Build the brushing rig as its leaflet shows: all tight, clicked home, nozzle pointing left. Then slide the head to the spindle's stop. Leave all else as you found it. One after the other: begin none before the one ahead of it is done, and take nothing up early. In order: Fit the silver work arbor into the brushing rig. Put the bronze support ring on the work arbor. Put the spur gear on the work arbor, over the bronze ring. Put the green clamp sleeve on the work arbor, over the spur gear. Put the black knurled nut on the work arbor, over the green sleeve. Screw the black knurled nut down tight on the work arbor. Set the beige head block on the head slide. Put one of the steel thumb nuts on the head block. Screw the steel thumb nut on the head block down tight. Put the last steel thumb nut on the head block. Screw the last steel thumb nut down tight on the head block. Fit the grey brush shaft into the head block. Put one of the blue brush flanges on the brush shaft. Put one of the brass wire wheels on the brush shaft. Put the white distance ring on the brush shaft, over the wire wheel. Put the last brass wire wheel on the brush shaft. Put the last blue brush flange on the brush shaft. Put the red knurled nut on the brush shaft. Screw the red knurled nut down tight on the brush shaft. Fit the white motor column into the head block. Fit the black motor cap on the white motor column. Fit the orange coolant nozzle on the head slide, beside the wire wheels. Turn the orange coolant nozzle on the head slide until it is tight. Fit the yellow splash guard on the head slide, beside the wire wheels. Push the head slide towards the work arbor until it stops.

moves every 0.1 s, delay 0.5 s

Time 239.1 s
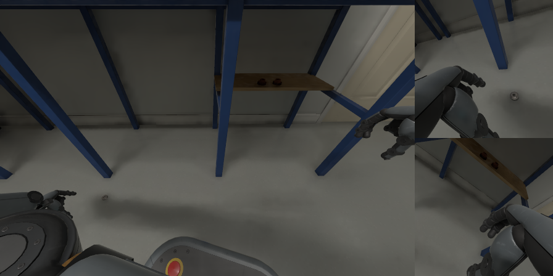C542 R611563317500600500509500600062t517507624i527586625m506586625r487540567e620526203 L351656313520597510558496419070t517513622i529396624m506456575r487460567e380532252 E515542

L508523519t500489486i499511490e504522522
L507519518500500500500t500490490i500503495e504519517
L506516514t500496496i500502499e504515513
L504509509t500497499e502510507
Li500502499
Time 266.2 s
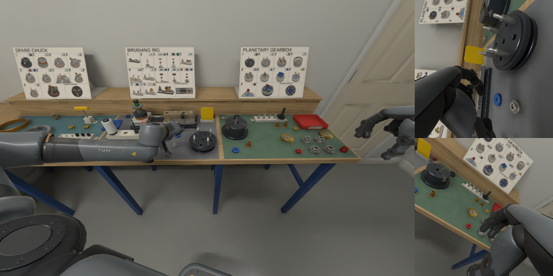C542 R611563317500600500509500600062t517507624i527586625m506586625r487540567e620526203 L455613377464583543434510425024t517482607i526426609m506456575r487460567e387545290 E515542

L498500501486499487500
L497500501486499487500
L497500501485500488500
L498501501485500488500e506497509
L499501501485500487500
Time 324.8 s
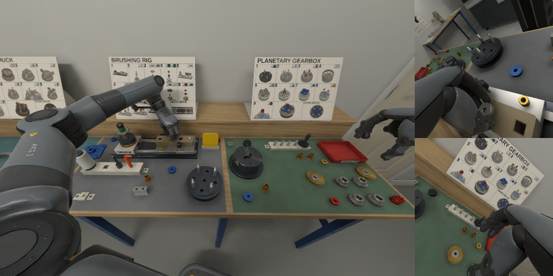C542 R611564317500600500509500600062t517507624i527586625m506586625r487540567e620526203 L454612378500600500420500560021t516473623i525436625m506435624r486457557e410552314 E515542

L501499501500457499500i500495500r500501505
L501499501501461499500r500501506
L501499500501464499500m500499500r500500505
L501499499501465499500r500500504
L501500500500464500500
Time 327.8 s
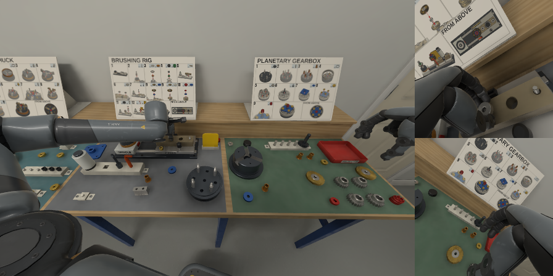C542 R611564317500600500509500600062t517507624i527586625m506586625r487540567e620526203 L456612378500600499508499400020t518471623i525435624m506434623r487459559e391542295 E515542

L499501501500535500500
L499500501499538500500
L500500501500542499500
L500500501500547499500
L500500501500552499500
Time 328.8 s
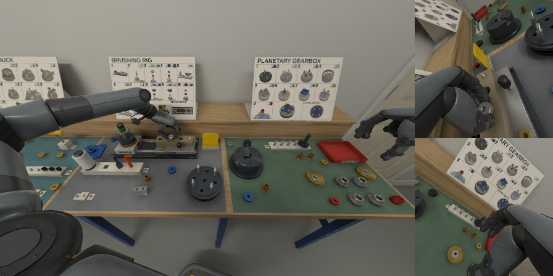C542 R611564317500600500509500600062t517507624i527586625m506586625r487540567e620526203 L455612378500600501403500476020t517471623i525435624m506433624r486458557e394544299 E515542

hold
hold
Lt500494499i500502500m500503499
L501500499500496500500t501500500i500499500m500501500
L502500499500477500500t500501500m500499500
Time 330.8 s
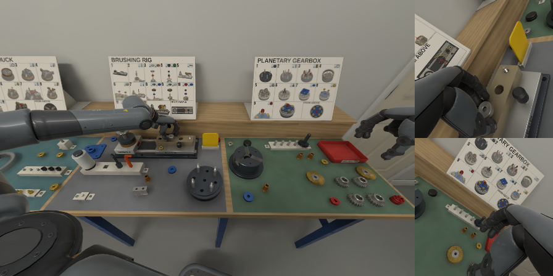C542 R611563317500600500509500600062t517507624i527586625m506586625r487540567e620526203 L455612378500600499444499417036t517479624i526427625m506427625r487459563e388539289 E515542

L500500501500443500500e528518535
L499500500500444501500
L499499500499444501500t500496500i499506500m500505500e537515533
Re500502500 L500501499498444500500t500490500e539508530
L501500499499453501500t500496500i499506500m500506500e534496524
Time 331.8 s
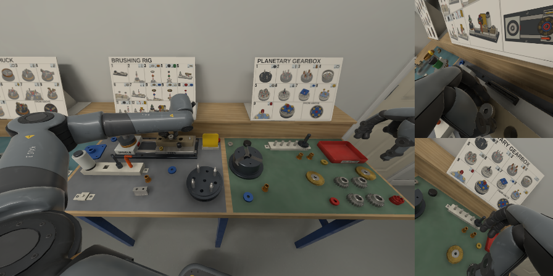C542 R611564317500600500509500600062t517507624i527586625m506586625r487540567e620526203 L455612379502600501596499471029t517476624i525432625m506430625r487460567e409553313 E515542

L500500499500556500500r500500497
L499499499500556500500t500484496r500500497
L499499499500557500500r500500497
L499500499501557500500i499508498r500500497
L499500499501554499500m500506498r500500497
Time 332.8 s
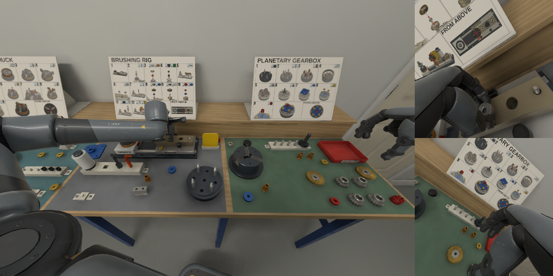C542 R611563317500600500509500600062t517507624i527586625m506586625r487540567e620526203 L456612378499600500508500400020t518472623i525437624m506435624r487460561e391542294 E515542

L498501501500535500500
L499500501499538500500
L499500500499542499500
L499500500500547499500
L499500501500552499500
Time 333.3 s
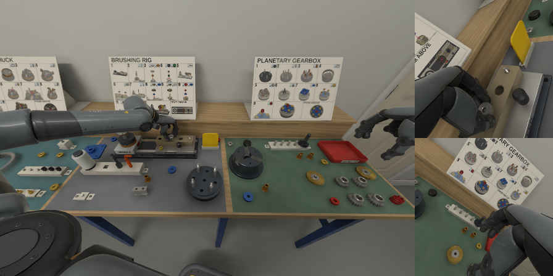C542 R611563317500600500509500600062t517507624i527586625m506586625r487540567e620526203 L455612378499600500436500423020t517472623i525436625m506435624r487459558e389538290 E515542

L499500501499556500500
L499501501499557500500
L500500501500544500500
L500500500500522500500
hold
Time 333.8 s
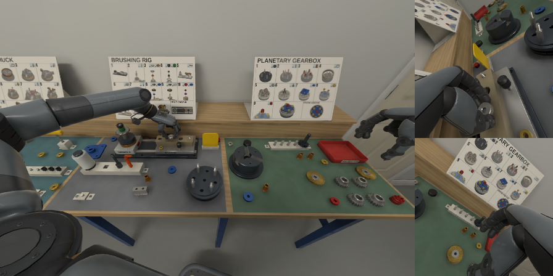C542 R611563317500600500509500600062t517507624i527586625m506586625r487540567e620526203 L455612378499600501401500486020t517472623i525436625m506435624r487458557e394544299 E515542

hold
hold
hold
hold
L501501500
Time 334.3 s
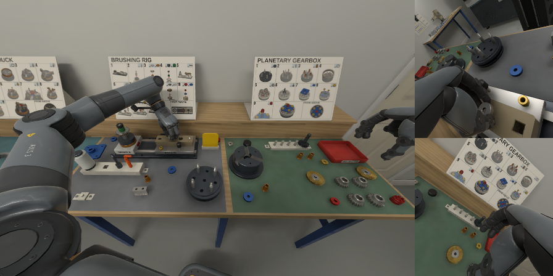C542 R611563317500600500509500600062t517507624i527586625m506586625r487540567e620526203 L454612378500600501421500562020t517472623i525436625m506435624r487458557e410552313 E515542

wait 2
Lt500493498i500504499m500504499
L501501501500496500500t500499500i500499500m500500501
L501501501500476500500t500501500m500499500
L501501500500456500500t500501500i500498500m500498500e466486474
L501500499500446499500t500501500i500498500m500497500
L501499499500445499500t500502500i500498500m500497500
L501499499500449499500t500506500i501493500m500495500r500501504
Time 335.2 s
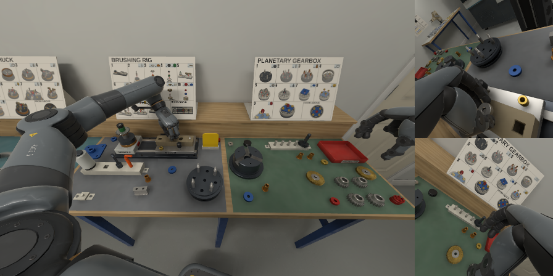C542 R611563317500600500509500600062t517507624i527586625m506586625r487540567e620526203 L455612378500600500422500562020t517472623i525437624m506435624r487458557e410552314 E515542

L501499500500454499500t500505500r500502506
L500500501500457499500t500503500m500497500r500502506
L500499501501461500500m500498500r500501505
L501499500501464500500r500500504
L501499500501465499500
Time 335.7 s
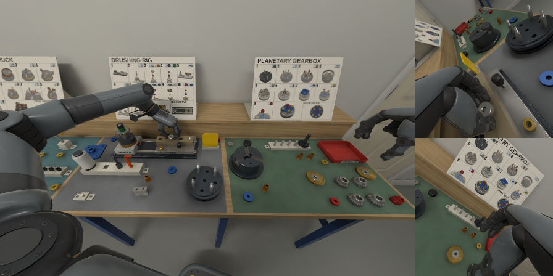C542 R611563317500600500509500600062t517507624i527586625m506586625r487540567e620526203 L455613378499600500400499493026t517475624i525433625m506432625r487458557e396546301 E515542

L501500500501463499500
L501500500501462500500
L501499501501459500500
L500499501500452500500
L500500501500446500500
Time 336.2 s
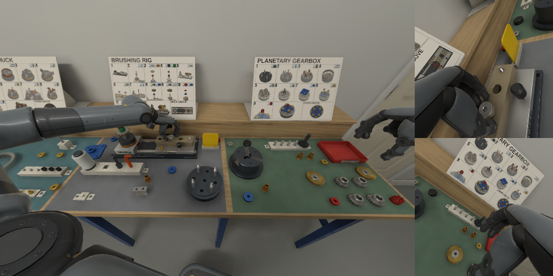C542 R611564317500600500509500600062t517507624i527586625m506586625r487540567e620526203 L455613378499600499433499425036t517480624i526427625m506427625r487460565e389540290 E515542

L500500502500444500500e524516533
L499500502500443501500
L499499501499444501500
L500500499499444501500t500495500i500505500m500505500e537514533
L500500499499444501500t500490500m500510500e539506530
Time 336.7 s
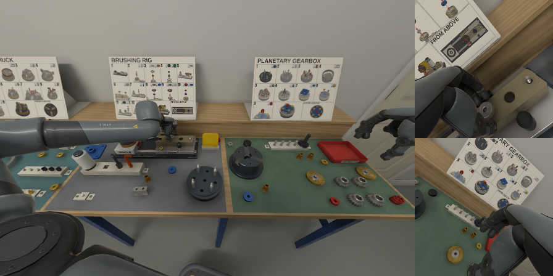C542 R611563317500600500509500600062t517507624i527586625m506586625r487540567e620526203 L455613378501600499503499400037t517480624i526427625m506427625r487460566e390543293 E515542

L500499499499453501500t500495500i500505500m500505500e534497524
Re499495500 L500499499499475501500t500501500i500505500m500505500e519492512
L499500499499501501500i500505500m500503500
L499500499499528500500t501494499i500502499m500503499e483490489
L500499500499547500500t501488498i500502499m500505498r500500497
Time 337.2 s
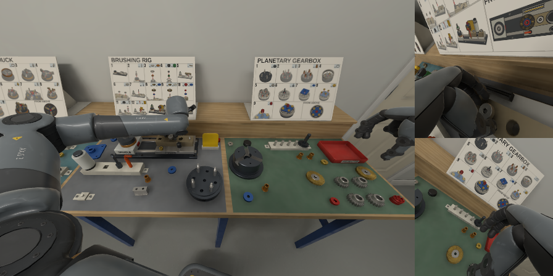C542 R611563317500600500509500600062t517507624i527586625m506586625r487540567e620526203 L455612379502600501588499452035t517479624i526428625m506428625r487460566e405552310 E515542

L501499499500555500500t502483496i500504498m500506497
L500499499501557500500t501484496r500500497
L500499499501557500500t500484496i500506499m500508497r500500497
L500499500500557500500r500500497
L499500500500556500500r500500497
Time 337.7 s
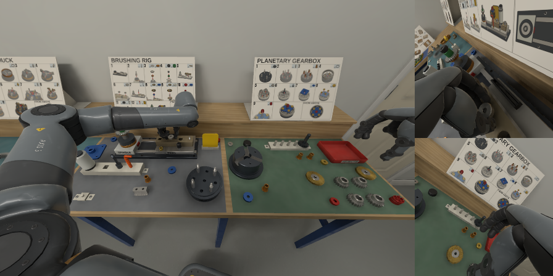C542 R611564317500600500509500600062t517507624i527586625m506586625r487540567e620525203 L455613379500600500597500475024t517476624i525436625m506436625r487460566e410549314 E515542

L499500500500554499500r500500497
L499500499500547499500
L499500500500541499500t499486496r500499498
L499500500500538499500
L499501500500536500500
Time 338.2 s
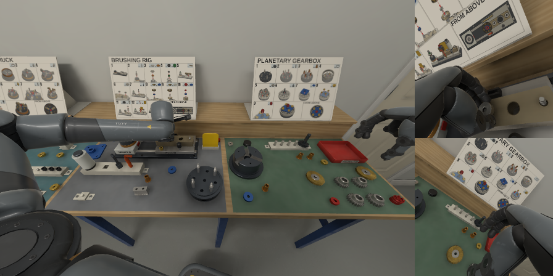C542 R611563317500600500509500600062t517507624i527586625m506586625r487540567e620525203 L456612378500600500528500404020t518472624i525436624m506436624r487460562e393543298 E515542

L499501500500535500500r500499499
L499501500500535500500
L499500501500538500500
L499500501499542499500
L499500500499547499500
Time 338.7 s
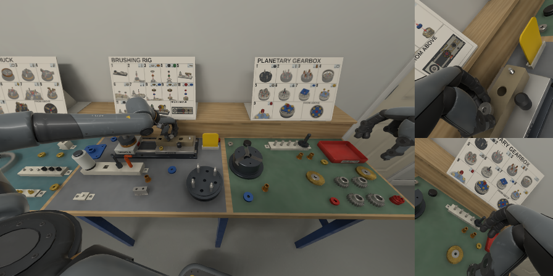C542 R611563317500600500509500600062t517507624i527586625m506586625r487540567e620525203 L455612378500600500446500416020t517472623i525436624m506435624r487459558e389538290 E515542

L499500501500552499500
L500501501500555500500
L500501501500556500500
L500500500499545500500
L500500500499522500500
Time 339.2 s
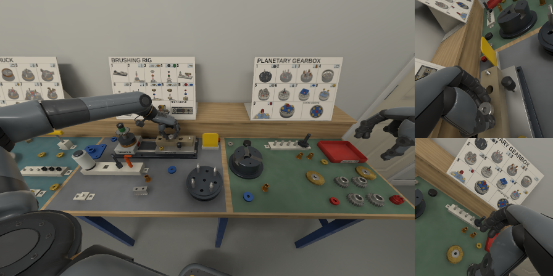C542 R611563317500600500509500600062t517507624i527586625m506586625r487540567e620525203 L455613378499600500405499469020t517472623i525436624m506435624r487458557e393542297 E515542

hold
hold
Lt499488497i500505498m500508497r500499499
Lt500494499i500502499m500504499
Lt501500500i500499500m500501500r500501500
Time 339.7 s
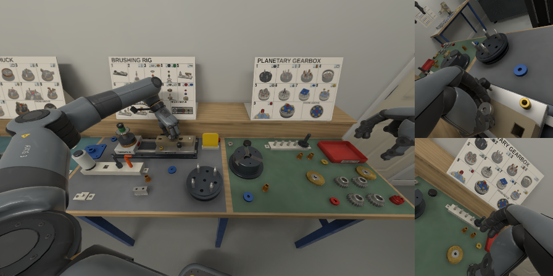C542 R611563317500600500509500600062t517507624i527586625m506586625r487540567e620525203 L454613378500600501419500558020t517472623i525436624m506435625r487458557e409552313 E515542

L501500500500487500500t500501500m500499500r500501501
L501501500500465500500t500501500i500498501m500498500e472492480
L500500500500450500500t500501500i500498500m500497500
L500499499500444499500t500502500i500497500m500497500
L501499499500447499500t500505500i501493500m500494500r500501503e470476465
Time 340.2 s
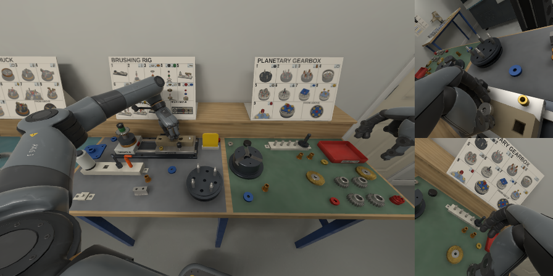C542 R611563317500600500509500600062t517507624i527586625m506586625r487540567e620525203 L454613378500600500422500562021t516473624i525436624m506435625r486457556e410552314 E515542

L501499499500452499500r500501505
L501499501500456500500r500502506
L501500501501460500500i500499500r500501506
L501500500501463499500
L500499499501465499500r500500503
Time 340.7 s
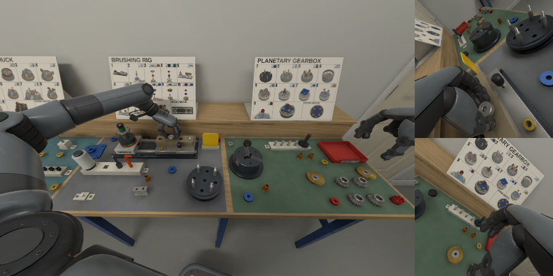C542 R611563317500600500509500600062t517507624i527586625m506586625r487540567e620525203 L455613378499600500400499492027t517476624i525432625m506432625r487458557e397547303 E515542

L501499500501464500500
L501500500500462500500
L501500501501461499500
L500500502501455500500
L500500501500448500500
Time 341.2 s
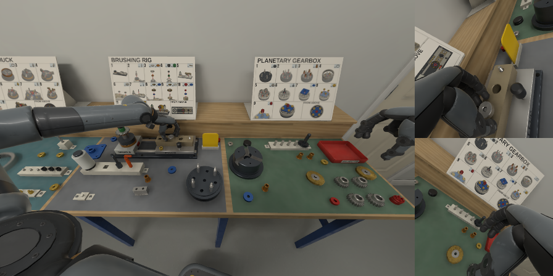C542 R611563317500600500509500600062t517507624i527586625m506586625r487540567e620525203 L455613378500600499433499426036t516480624i526427625m506427625r487460566e389539291 E515542

L500500501500445500500
L500499501500444500500
L499500501500443501500
L499500501499443501500t500498500i500502500m500502500e536515536
L500501500499444501500t500494500i499505500m500506500
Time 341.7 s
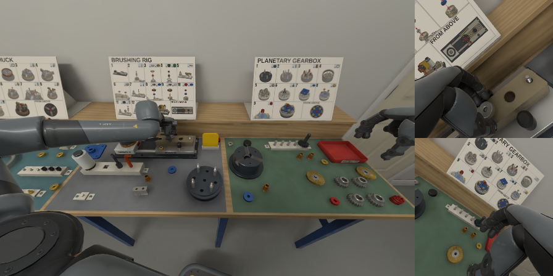C542 R611563317500600500509500600062t517507624i527586625m506586625r487540567e620525203 L455612378500600499503499400036t516480624i526427625m506427625r487460567e389542292 E515542

L500500499499446501500i499505500e538506528
L500500498498464501500t500495500i499506500m500506500e526497517
Lt501501500i499506500m500505500e511490507
L500499500499515500500t501497499i500501499m500501499e494485496
L499500500500540500500t501493498i500501499m500502498r500499498
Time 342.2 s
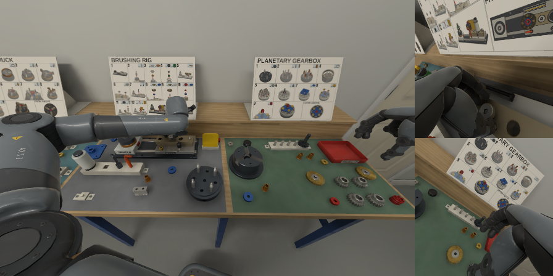C542 R611564317500600500509500600062t517507624i527586625m506586625r487540567e620525203 L454613379501600501588499452034t516479624i526428625m506428625r487460567e403551308 E515542

L500500499500553500500t501489497i500502499m500503498r500500497
L500500498500556500500t500488497i500503499r500500497
L499500499500556500500m500504499r500500497
L499500499500556500500i500503500m500505499r500500497
L499499499500556500500r500500497
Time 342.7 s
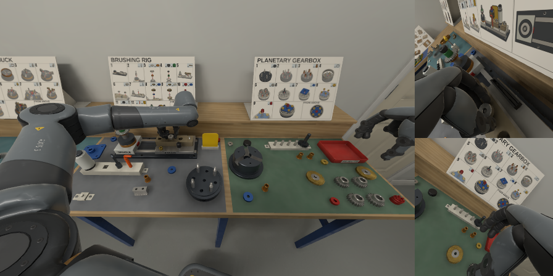C542 R611564317500600500509500600062t517507624i527586625m506586625r487540567e620525203 L454612379500600500599500483024t517476624i525435625m506435625r487460567e412549315 E515542

L499500499500556499500t499490498i500503499r500500497
L499500500500551499500m500505498r500500497
L498500500500544499500
L498501500500540499500i500504499r500499498
L498501500500537499500e502493501
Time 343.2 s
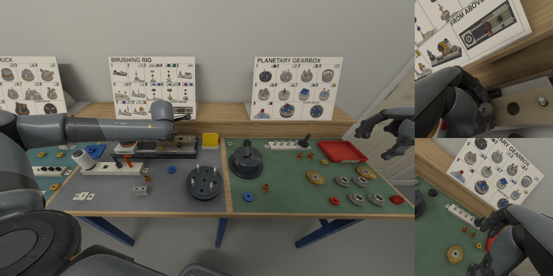C542 R611563317500600500509500600062t517507624i527586625m506586625r487540567e620525203 L455612378500600499528500404021t518473623i525436624m506435624r487460562e395543300 E515542

L498500500500535500500
L499501501500534500500m500506498r500499499
L499501501500536500500
L499500501500540499500e509518518
L499500501499544499500
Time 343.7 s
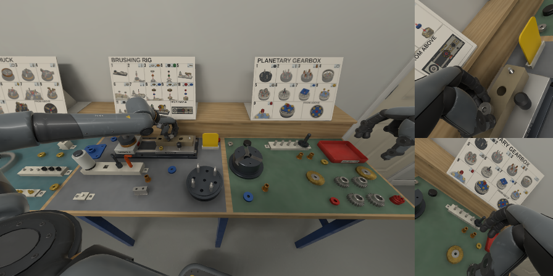C542 R611563317500600500509500600062t517507624i527586625m506586625r487540567e620525203 L455613378500600499446499416020t518472623i525435624m506435624r487459558e388539290 E515542

L499500501499550499500
L499501501500555499500
L499501501500556499500e539518536
L499500500500553500500
L500500500499534500500t498492498r500499500
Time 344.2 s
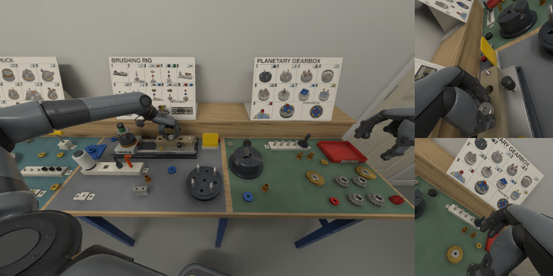C542 R611564317500600500509500600062t517507624i527586625m506586625r487540567e620525203 L455613378499600501405500469020t518472623i525435624m506435624r487458557e392541296 E515542

hold
hold
hold
Lt498493498i500503499m500504498
L500500500500496501500t500498500i500501500m500501500
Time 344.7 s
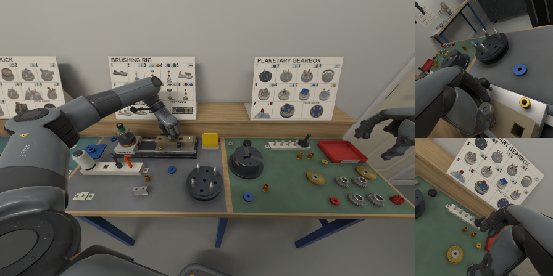C542 R611563317500600500509500600062t517507624i527586625m506586625r487540567e620525203 L454613378501600501419500559020t519472623i525435624m506435624r487458557e407551312 E515542

L500500499500477501500t500501500i500499500m500499500
L500500499500456500500t500501500i500499500m500499500
L500500499500446499500t500501500i500498500m500498500e461481465
L501499500500445499500t500502500i500497500m500498500
L501499500500449499500t500504500i501495500m500495500r500501501
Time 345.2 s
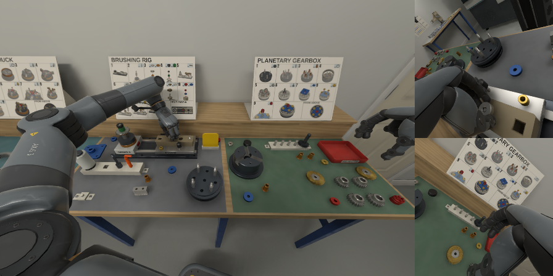C542 R611563317500600500509500600062t517507624i527586625m506586625r487540567e620525203 L454613378501600500421501562021t518472623i525435624m506435624r486457557e411552314 E515542

L501500500500453499500t500505500i500495500m500494500r500501505
L501500500501457500500t499504500m500496500r500503507
L501499500501462500500t499502500r500502507
L501499500501464499500r500501505
L501499501501465499500t499495500i500503500m500504500r500500503
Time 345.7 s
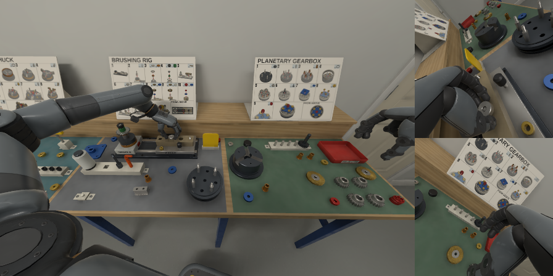C542 R611563317500600500509500600062t517507624i527586625m506586625r487540567e620525203 L455613378499600499401499484027t518475623i525432624m506432624r486457557e396545301 E515542

L501500501501464500500i499508500m500509500
L501500501501462500500t500495500i499509500m500505500r500500501
L501499501501467499500t500496500i500504500m500505500e500515504
L500499501501482499500t500496500i500498500m500503500
L499500500500501500500t501497500i500501500m500501500
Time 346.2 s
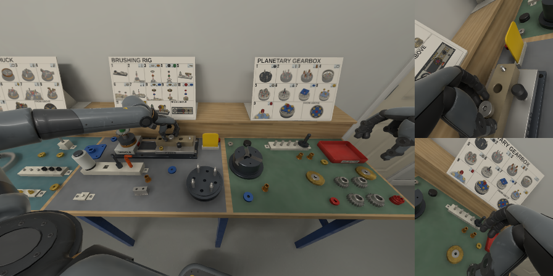C542 R611564317500600500509500600062t517507624i527586625m506586625r487540567e620525203 L455613378499600499434499425036t517479623i526427624m506427624r487460565e389539290 E515542

L500500500500521500500t501493498i500503499m500502499r500500498
L500501499500534500500t501493498i500505499r500500497
L500501499500538500500t500495498i500503499
L500501500500538500500t499495499m500503499r500500497
L500500500500537500500t499494499i500504499r500500497
